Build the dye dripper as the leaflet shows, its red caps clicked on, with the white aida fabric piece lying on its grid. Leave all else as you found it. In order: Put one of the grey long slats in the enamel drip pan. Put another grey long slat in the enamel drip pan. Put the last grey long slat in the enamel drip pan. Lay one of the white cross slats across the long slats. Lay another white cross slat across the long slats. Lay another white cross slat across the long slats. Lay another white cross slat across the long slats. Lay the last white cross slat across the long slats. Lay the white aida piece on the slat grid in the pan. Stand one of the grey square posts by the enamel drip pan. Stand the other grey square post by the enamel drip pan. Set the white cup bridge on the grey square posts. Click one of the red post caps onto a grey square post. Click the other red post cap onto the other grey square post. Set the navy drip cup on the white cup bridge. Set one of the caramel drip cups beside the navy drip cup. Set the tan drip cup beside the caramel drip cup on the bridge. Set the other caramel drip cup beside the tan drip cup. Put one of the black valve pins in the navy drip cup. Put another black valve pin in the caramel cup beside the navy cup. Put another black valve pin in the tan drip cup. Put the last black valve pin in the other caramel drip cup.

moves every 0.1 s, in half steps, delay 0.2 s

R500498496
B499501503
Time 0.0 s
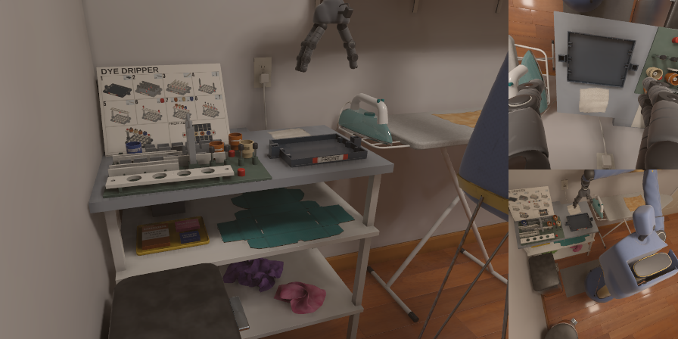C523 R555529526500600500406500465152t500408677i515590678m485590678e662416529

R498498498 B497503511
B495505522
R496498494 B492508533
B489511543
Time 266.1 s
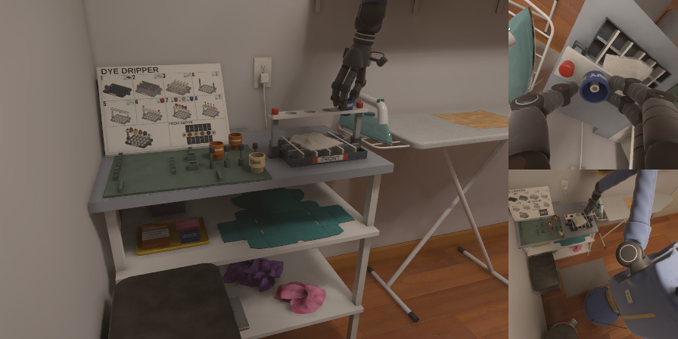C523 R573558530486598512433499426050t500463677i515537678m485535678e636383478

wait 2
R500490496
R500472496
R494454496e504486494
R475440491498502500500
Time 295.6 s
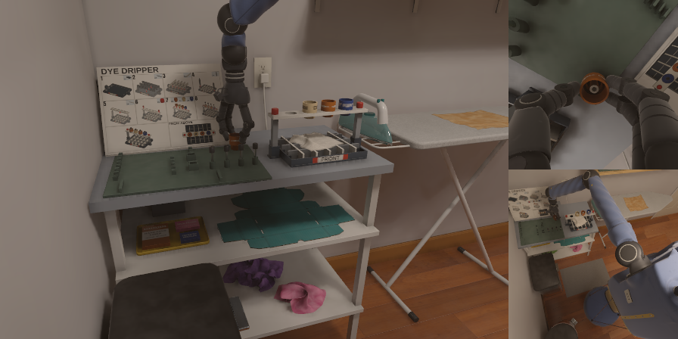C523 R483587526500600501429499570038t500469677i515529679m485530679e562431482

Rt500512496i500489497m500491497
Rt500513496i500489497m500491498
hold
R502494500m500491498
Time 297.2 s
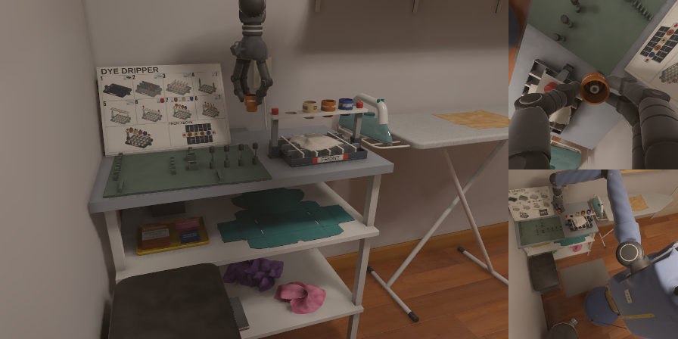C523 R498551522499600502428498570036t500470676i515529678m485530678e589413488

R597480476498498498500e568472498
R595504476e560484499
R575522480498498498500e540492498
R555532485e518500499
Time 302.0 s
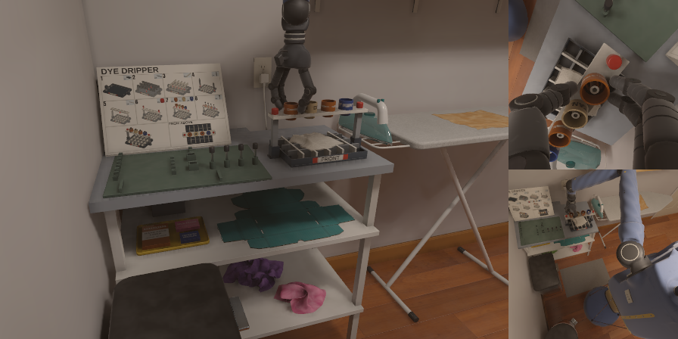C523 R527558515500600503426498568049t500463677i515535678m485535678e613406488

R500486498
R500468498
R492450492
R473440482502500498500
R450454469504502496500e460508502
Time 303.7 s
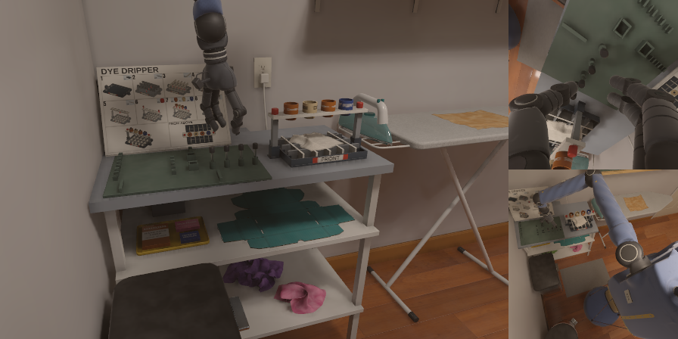C523 R477568488511599513428499570049t500463677i515535678m485535678e565427483

R477520483502500500500
R489512489
R498504494
hold
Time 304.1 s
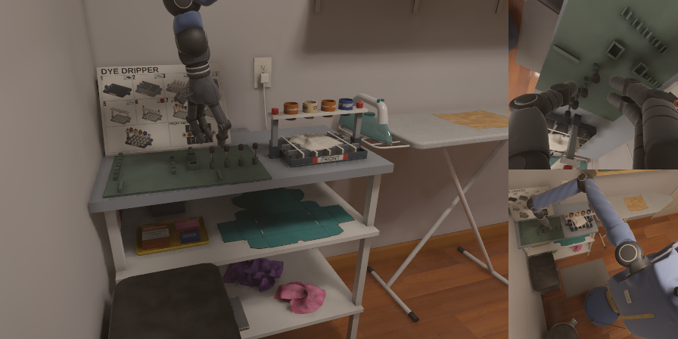C523 R469575484513598515429498570049t500463677i515535678m485535678e553435479

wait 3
R504496500
R506494500
hold
hold
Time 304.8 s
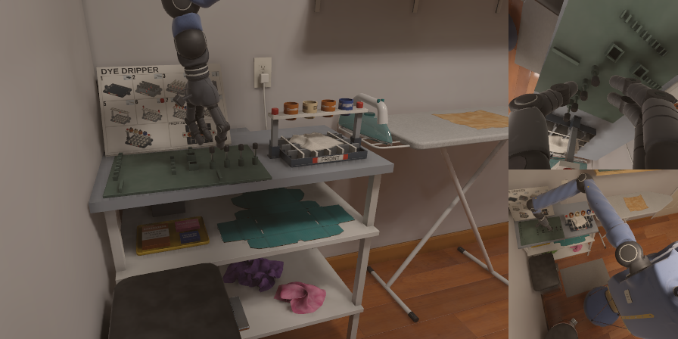C523 R469576483512598515429498570049t500463677i515535678m485535678e552435478

hold
R502498500t500509500i500491500m500492500
R502500500t500512500i500487500m500488500
R502502498t500512500i500487500m500488500
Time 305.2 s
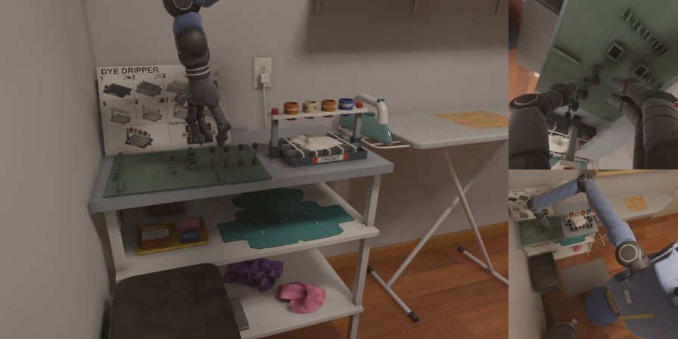C523 R469575484512598515429498570049t500464677i515535678m485535678e553435479

R504502498t500502499i500498499m500499499
R504504500t500506499i500495499m500496499
R504504500t500501500i500498500m500499500
R504504498t500506499i500494499m500495500
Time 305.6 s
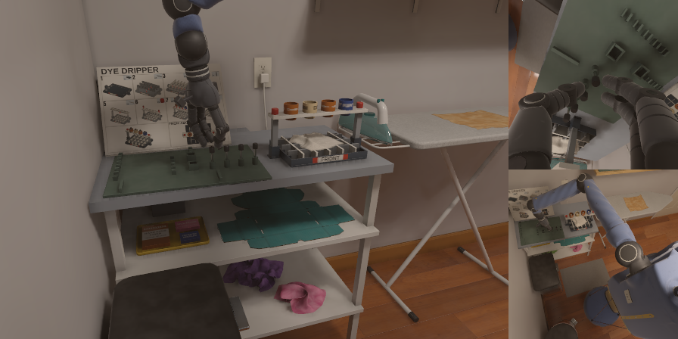C523 R469576484512598515429498570027t500474676i515524678m485525678e552436478

R502504498t500508497i500493498m500493498
R502504500t500500501i500499500m500501500
R504506500t500502500i500498500m500498500
R504506498t500497502i500503501m500500501
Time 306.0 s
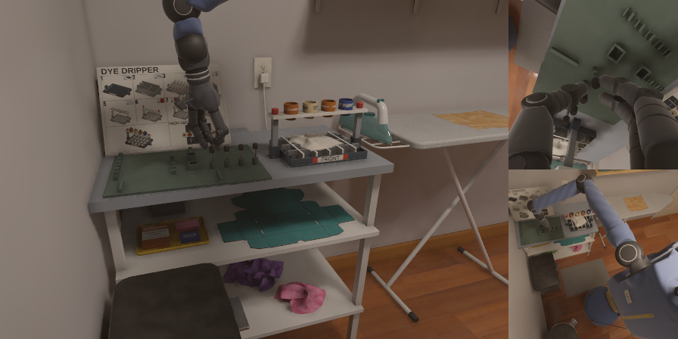C523 R469578484512598515429498570014t500482675i515518677m485520677e552436478

R502506498t500502500i500499500
R502506498t500498501i500502501
R504506498
R504502500
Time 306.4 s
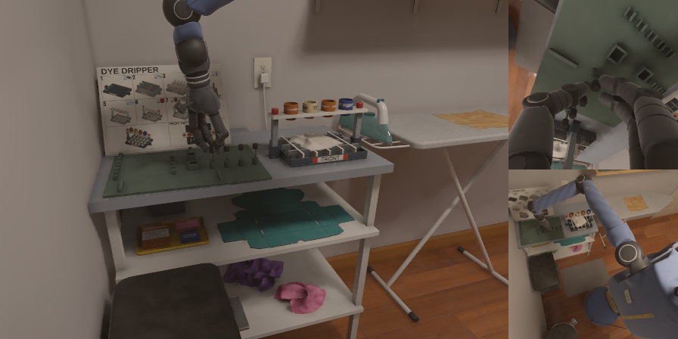C523 R469580484512598515429498570016t500481676i515518677m485520678e551437478

hold
hold
R502496498
hold
hold
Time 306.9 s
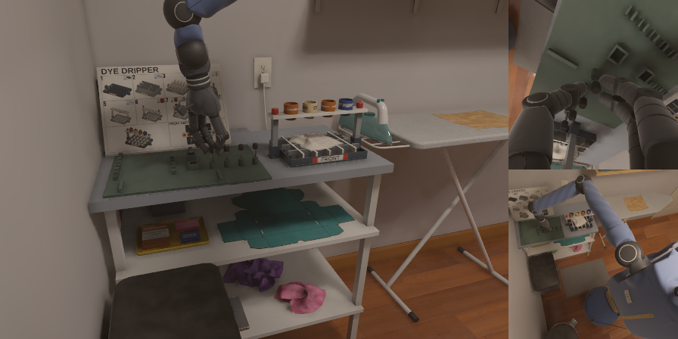C523 R469582484512598515429498570018t500479677i515520678m485520678e550437477

R504496498502500500500t500505500i500495500m500496501
hold
Rt500505500i500495500m500496500
R502496500t500505500i500494500m500494500
Rt500505500i500495500m500494500
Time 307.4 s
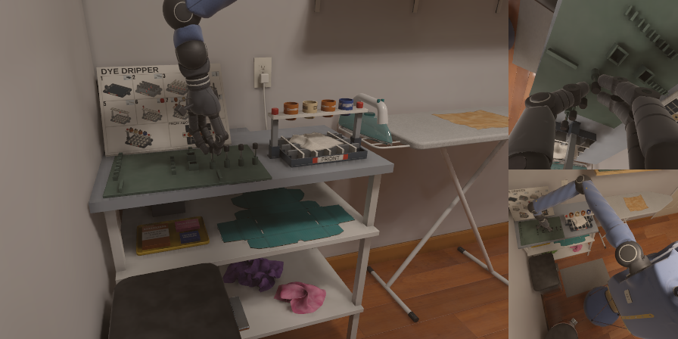C523 R469582484512598516429497570011t500483677i515516678m485517678e550437477

Rt500503500i500498500
Rt500500499i500500499m500494499
Rt500504499i500496499m500498499
Rt500508497i500493498m500496498
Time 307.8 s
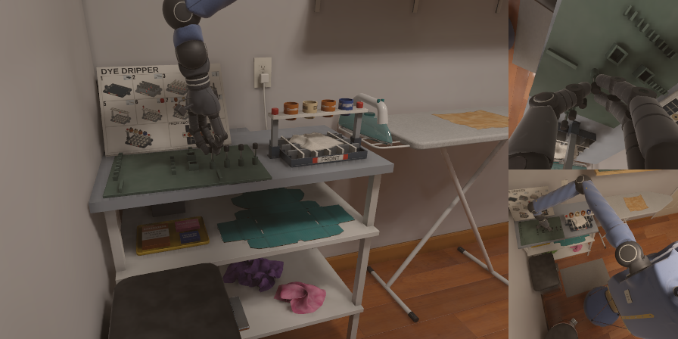C523 R469581484512598516429497570004t500486677i515514679m485512679e550438477

Rt500510497i500492498m500496498
Rt500508497m500495498
Ri500492497
R504490498
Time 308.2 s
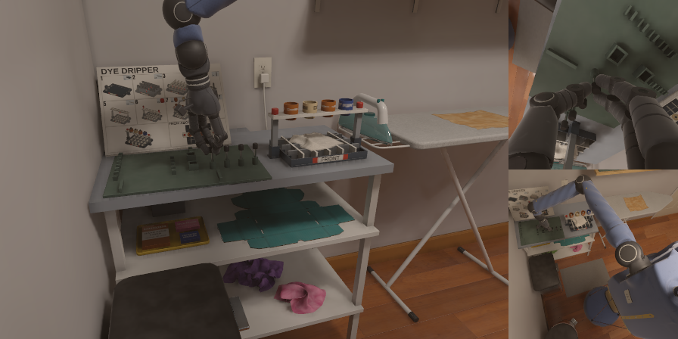C523 R469582484512598516429497570002t500487677i515513679m485511678e550438477

R504480498
R504462500
R508446500t500508497m500494498
R518430501500498500500
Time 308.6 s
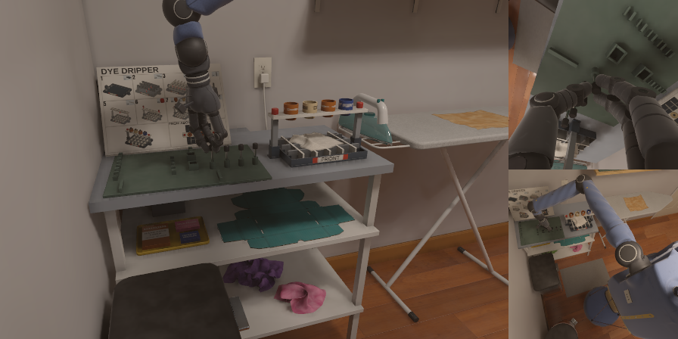C523 R469579484512598516429497570002t500487677i515513679m485511678e551437478

R532416502t500509496i500492497m500494497
R552412507500498500500t500510496i500491497m500493497e557468523
R573422510498496500500
R587438513498496498500i500491496
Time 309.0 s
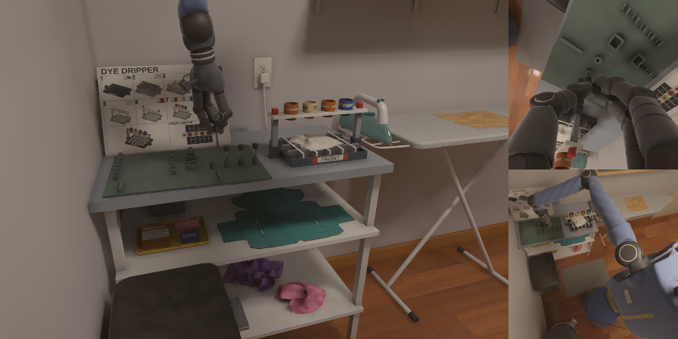C523 R474564485511598517428496569001t500488677i515512679m485511678e559430481

R599454518500496498500
R603464522500496498500
R606466526498494498500e591454513
R604466530498494498500e589460509
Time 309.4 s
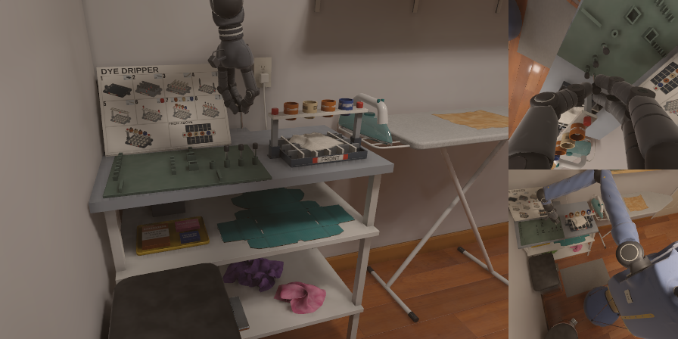C523 R493552488511598518426496567000t500488677i515511678m485511678e577420486

R604464532498496498500e590458505
R602466534498496500500e586456499
R600466538500494500500e588456495
R601466542500494498500e588462493
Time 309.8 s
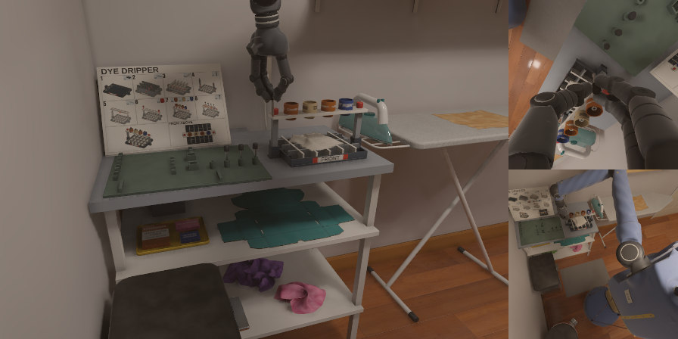C523 R515545495510598517423497564000t500488677i515511678m485511678e599410488

R597464542498494498500e584464489
R595466547498496500500e581464485
R595470549500496500500e579470483
R593476553500494500500e573478484
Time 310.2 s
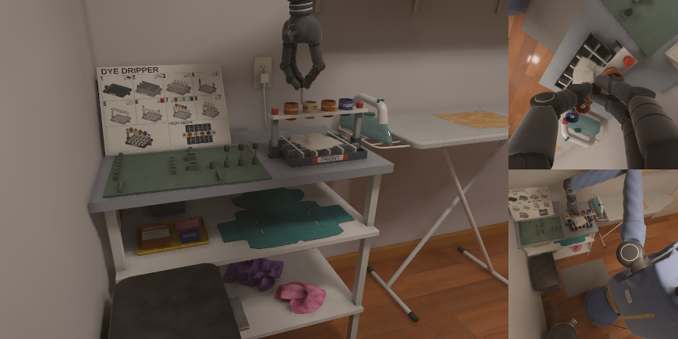C523 R536538504510598517420497560000t500488677i515511678m485511678e619400486

R593486557500494500500
R590494559500496498500
R583502557500496498500
R571508552500494500500e540506492
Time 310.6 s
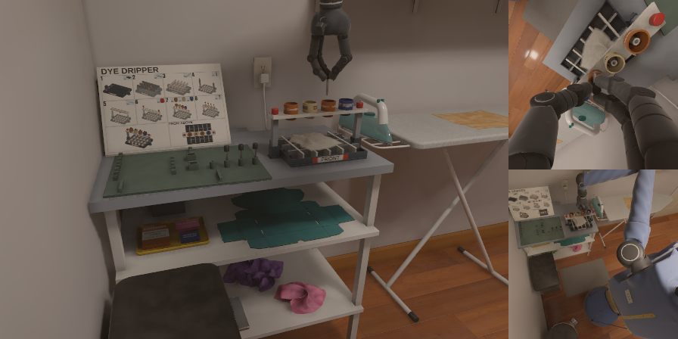C523 R556534517509598518418497557000t500488677i515511678m485511678e638393481

R559514543e530514496
R540518530
R523518517502498500500
R510512505
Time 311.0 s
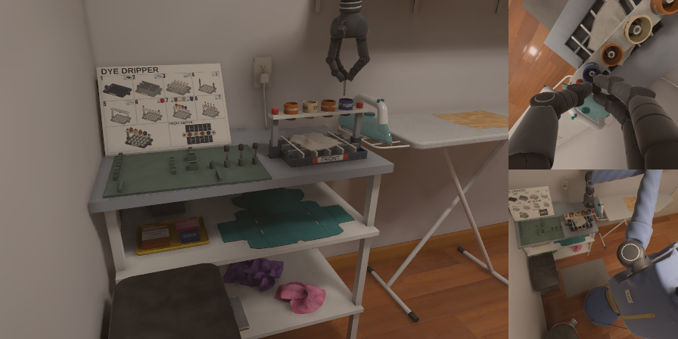C523 R571537528509598517416498554000t500488677i515511678m485511678e648391478

hold
R500498496
hold
hold
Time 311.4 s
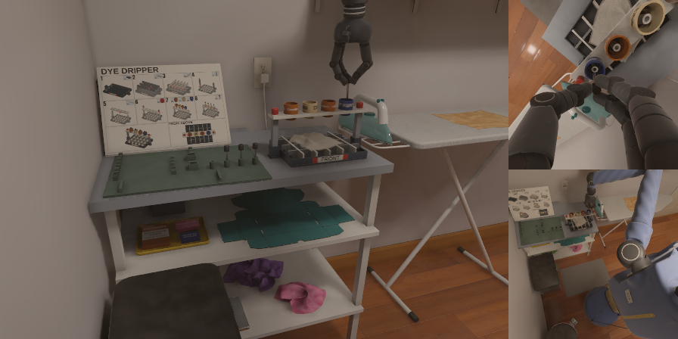C523 R573540530508598518415498553000t500488677i515511678m485511678e649392478

hold
hold
R496498496
R494498494
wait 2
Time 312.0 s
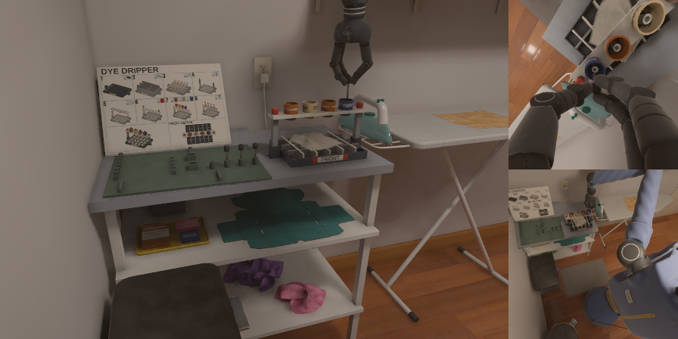C523 R573540529508598518416497553000t500488677i515511678m485511678e649392478

hold
R502498498500500502500
R502502496498500506500
R502504496496500508500
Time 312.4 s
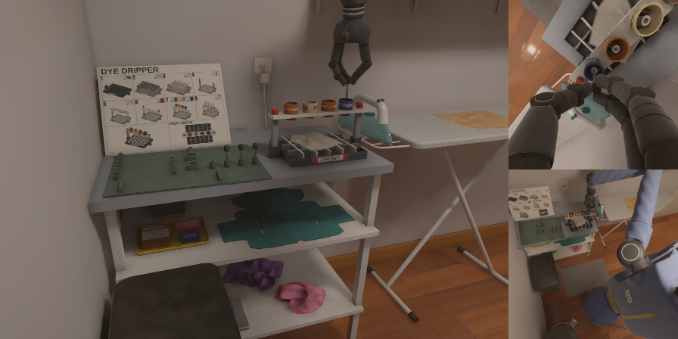C523 R573540529509598518416497553000t500488677i515511678m485511678e649392478

R502504496496500508500
R500504496
R500506496
R498508496
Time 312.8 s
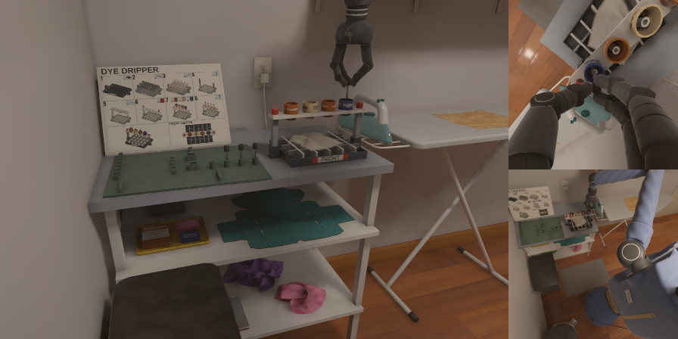C523 R573542529504599516416494554000t500488677i515511678m485511678e653394478

R498508498
R500508498
R500508496
R500506496
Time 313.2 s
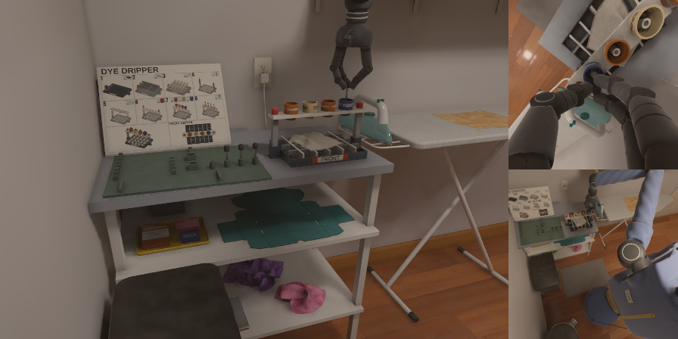C523 R573544529503599516416494554000t500488677i515511678m485511678e653395478

R498506496
R498508496
R498508496
R500508498
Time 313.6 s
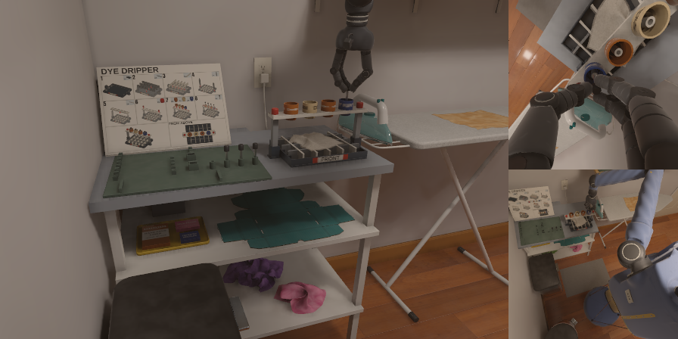C523 R573546529503599516416494554000t500488677i515511678m485511678e653396478

R500508498
R500508496
R500506496
R500506496
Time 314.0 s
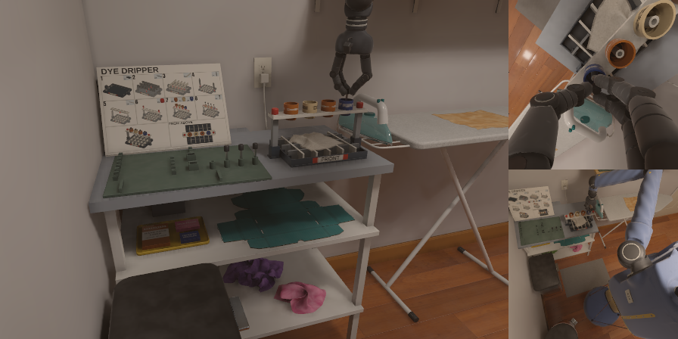C523 R573549529503599516416494554000t500488677i515511678m485511678e652398479

R498508498
hold
R500500496
hold
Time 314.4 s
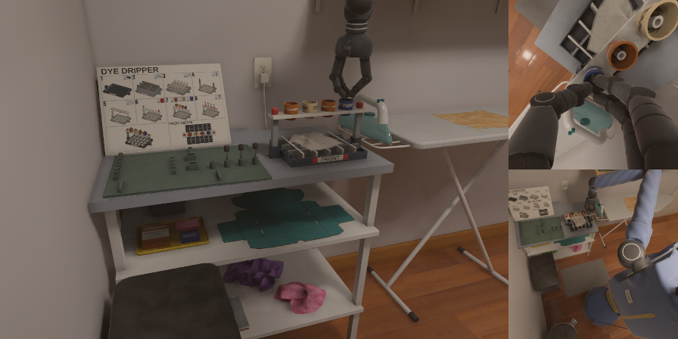C523 R573551529503599516416494554000t500488677i515511678m485511678e651399480

hold
hold
Rt500507497i500495498m500495498
Rt500499498i500501499m500502499
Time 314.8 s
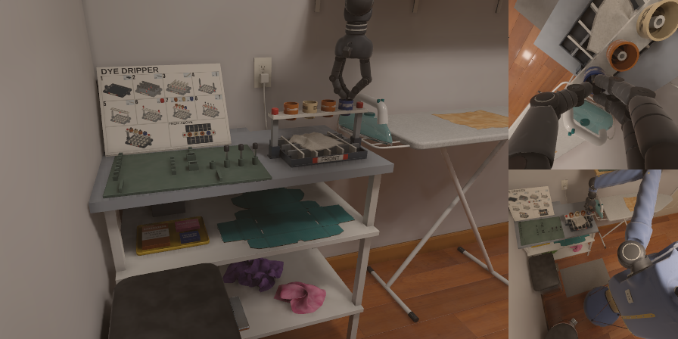C523 R573551529503599516416494554000t500488677i515511678m485511678e651399480

Rt500492500i500507500m500508500
Rt500491500i500508500m500509500
Rt500492501i500509500m500509501
Ri500507500m500507501
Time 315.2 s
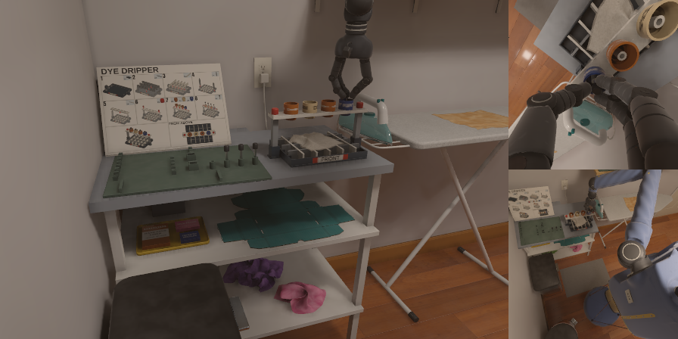C523 R573551529503599516416494554008t500484676i515515678m485514677e651399480

Rt500499500i500504500
Ri500500501m500501500
Ri500498500m500498500
R500496498
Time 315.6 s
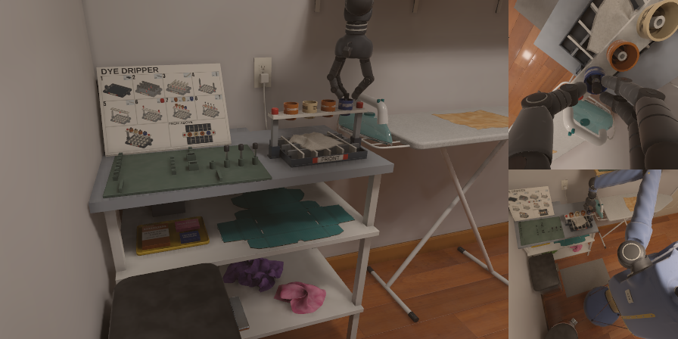C523 R573551529503599516416494554021t500478677i515522678m485522678e651399480

R498482498
R498466496
R485452489
R465446482500502500500e482490503
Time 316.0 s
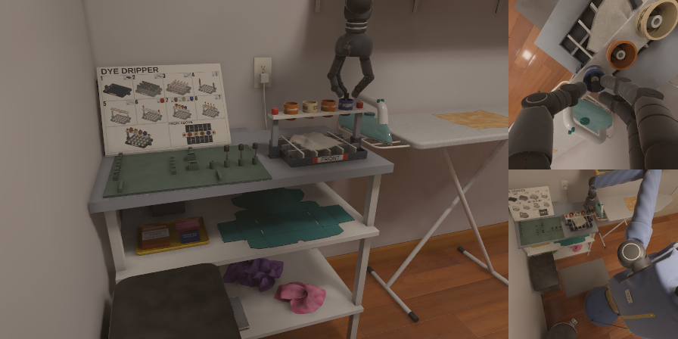C523 R573549529503599516416494554019t500478676i515520678m485520678e652398479

R440458471500504498500e461502512
R420478461500506498500
R405498457500506498500
R403508456500506498500
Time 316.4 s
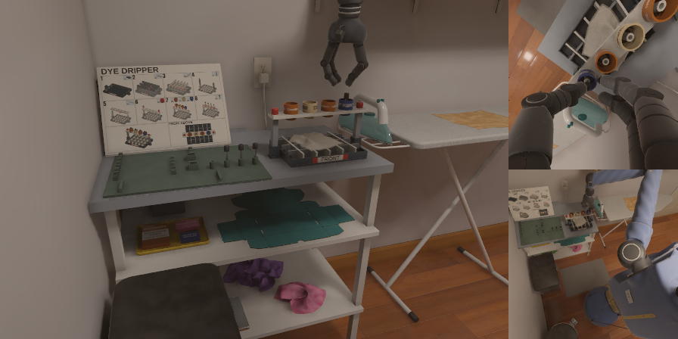C523 R565540525504599516417494555019t500478676i515520678m485520678e650395479

R405512455500506498500
R409510455502506498500e411534523
R409510455502506498500e409540521
R407512453500504498500e403538518
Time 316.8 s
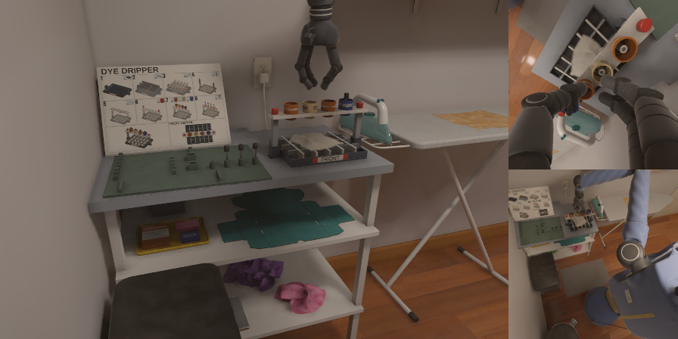C523 R544542516506599516420495559019t500478676i515520678m485520678e633398484

R407514453500504498500e403542516
R409516455502506498500
R411522457502506498500
R413530457500506498500
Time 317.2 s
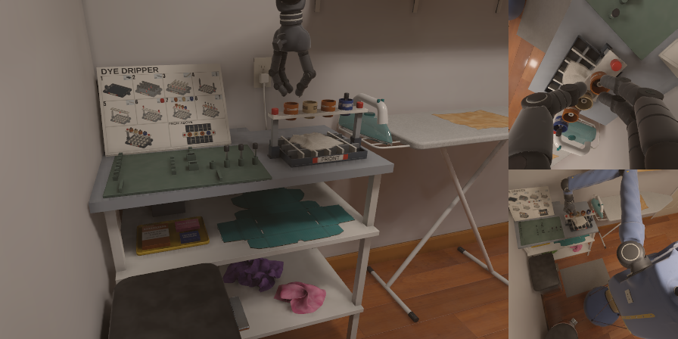C523 R524545507508598516422496562019t500478676i515520678m485520678e615406488

R415538459500506500500
R422546462502504500500
R424552462502504500500e403556492
R426552462502504500500
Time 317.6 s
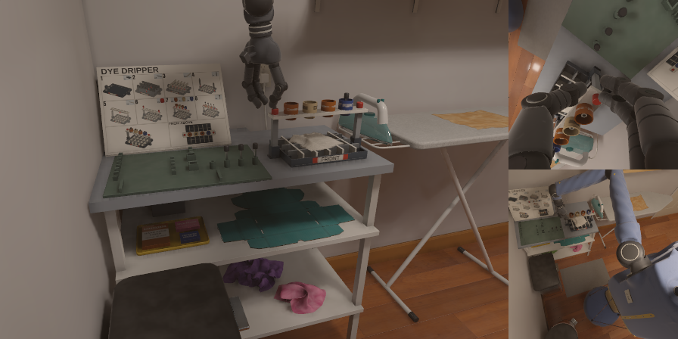C523 R505553498510598515425497566019t500478676i515520678m485520678e595414488

R428552464502504500500
R432552466502504500500
R444546471500504500500
R457538476500504500500
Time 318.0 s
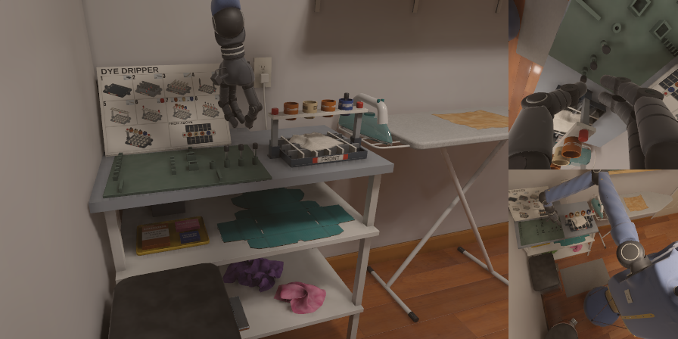C523 R489565491512598516427498568019t500478676i515520678m485520678e575424486

R471528486
R483520489
R494510494502500502500
hold
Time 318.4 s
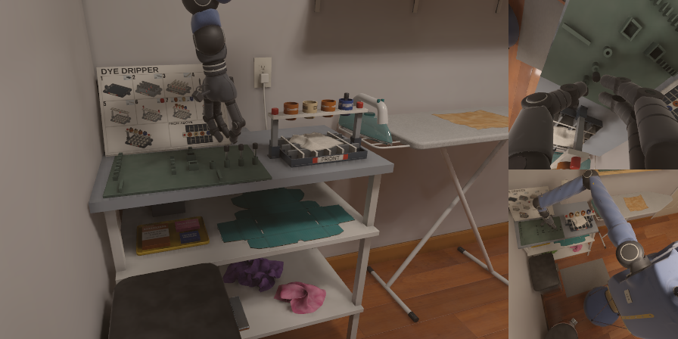C523 R479574487513598515428498570019t500478676i515520678m485520678e562431482

hold
hold
hold
R504498498
R506496500
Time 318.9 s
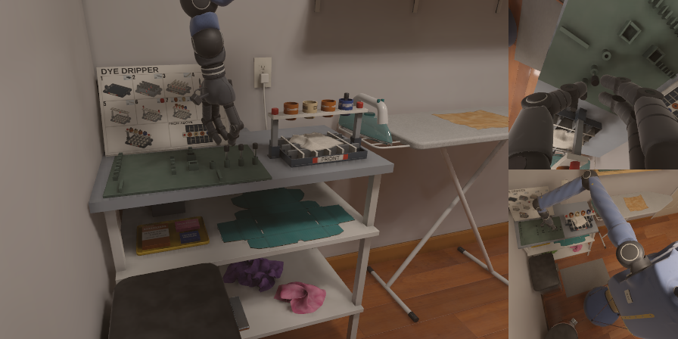C523 R479575486512598516428497570019t500478676i515520678m485520678e560432481

hold
R506496500
hold
hold
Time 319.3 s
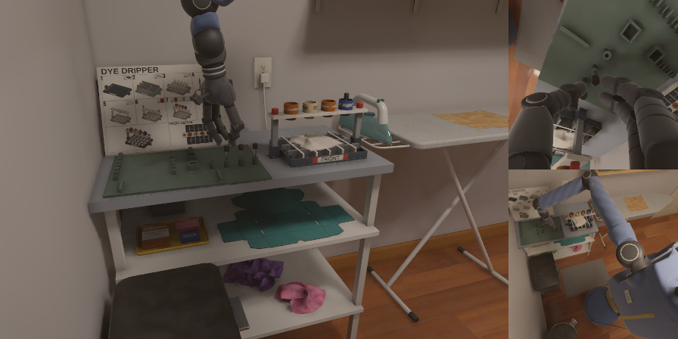C523 R479575486512598516428497570019t500478676i515520678m485520678e560431482

R502504498
R502512500
R504522500
R504526500
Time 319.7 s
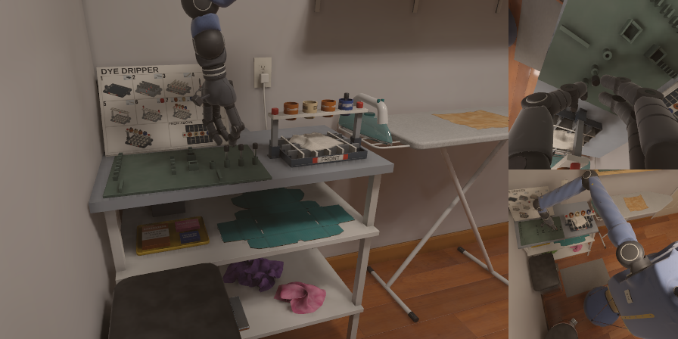C523 R479576486512598516428497570019t500478676i515520678m485520678e560432482

R502518498
R504506500
R504500500
hold
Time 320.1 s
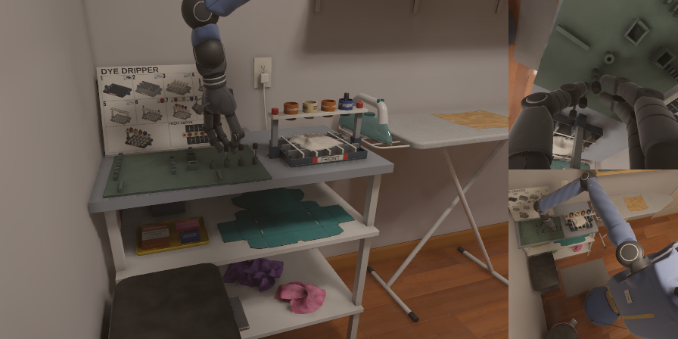C523 R479581486512598516428498570019t500478676i515520678m485520678e558433481

hold
Rt500504500i500496500m500495500
Rt500505500i500495500
Ri500495500m500495500
Rt500505500i500495500m500494500
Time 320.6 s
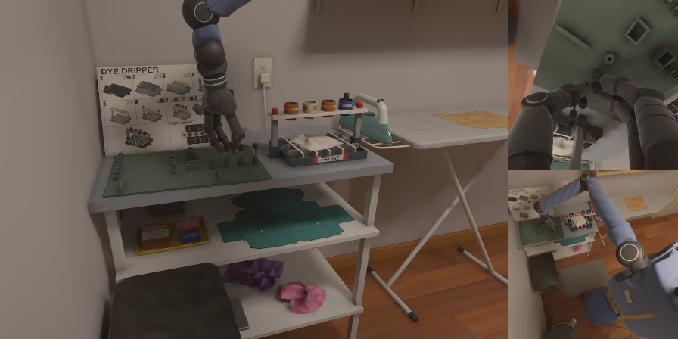C523 R479582487512598516428497570018t500479676i515520678m485519678e558433481

Rt500505500i500495500m500495500
Rt500505500i500495500m500494500
Rt500499500i500500499m500494500
Rt500503498i500497498m500497498
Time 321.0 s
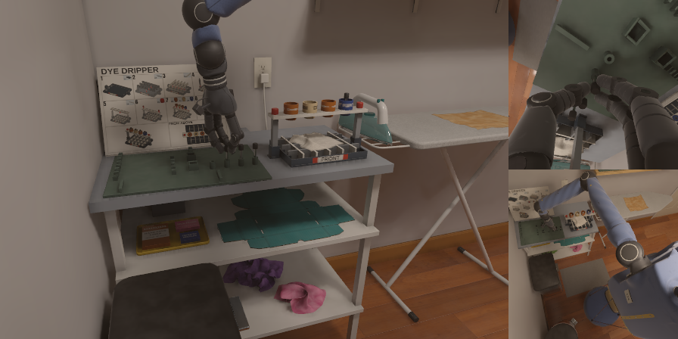C523 R479582487512598516428497570006t500485677i515514678m485512678e558433481

Rt500507497i500494498m500496498
Rt500509497i500494498m500498498
Rt500507497
Ri500494498m500497499
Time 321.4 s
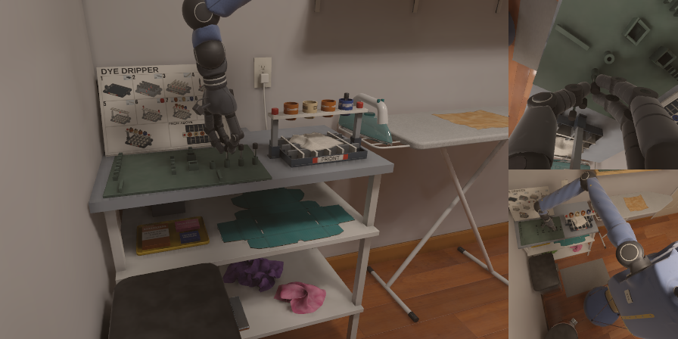C523 R479582487512598516428497570003t500486676i515513678m485509678e558433481

R502494498
R504484498t500506498
R504472498
R506454500
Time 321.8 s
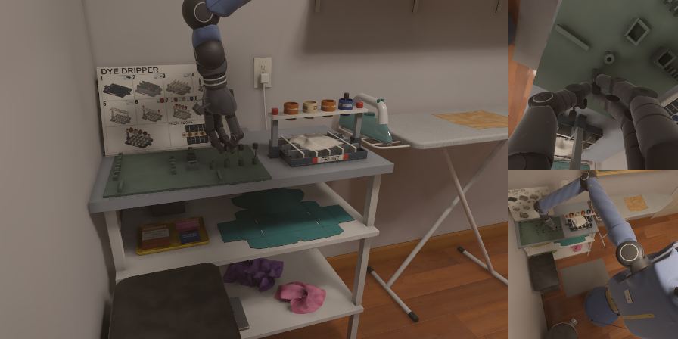C523 R479582487512598516428497570002t500487676i515513678m485509678e558433481

R512438501498500500500
R522422507
R535410514t500507497i500492497m500496498e553480517
R551410523
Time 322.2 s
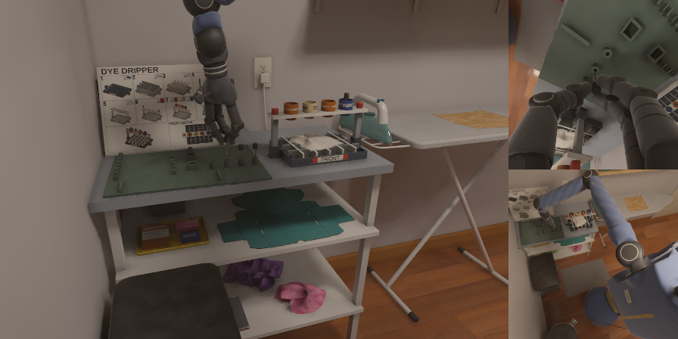C523 R480573487512598516428497570001t500487676i515514678m485509678e563430482

R564418528t500508497i500491497m500495498
R576428534
R584436537i500490496
R589438541500498498500t500508497m500497499e583466509
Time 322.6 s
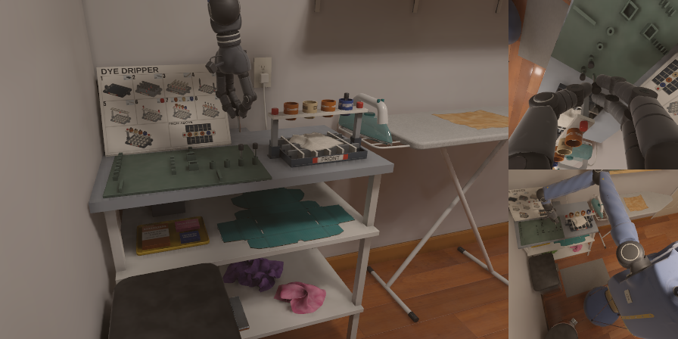C523 R490555492511598516428497570001t500488676i515514678m485508677e579423487

R586440539e580468505
R586442539e578466501
R591448541t500506497i500491496m500498499e582468499
R595464543t500505498i500492497m500499500e582474497
